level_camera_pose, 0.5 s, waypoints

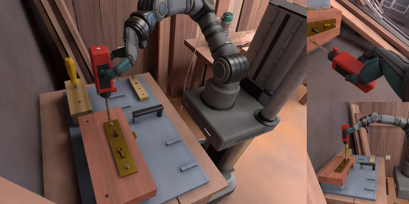R -100 271 388, -83 42 -36, 40 1 -91, 35, tips 17 15 105, 16 63 105, 3 62 105. Base. Camera 1420, 5 69 72, 100 -7 0
R475568347417542464540501409035t500500500i500500500m500500500 B500500500

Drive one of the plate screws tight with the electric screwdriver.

R478571344417542463541501409020t501537486i501474491m501487496
